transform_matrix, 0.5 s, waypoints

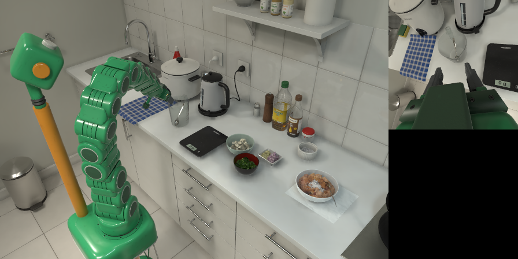R 544 292 229, 58 33 -74, 35 -93 -14, 55. Camera -240 -909 1060, 50 63 -59, 76 -65 -6
matrix: 0.734 0.352 0.581 0.544 0.182 -0.926 0.331 0.292 0.654 -0.137 -0.744 0.229; gripper: 0.055

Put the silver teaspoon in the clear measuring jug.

done
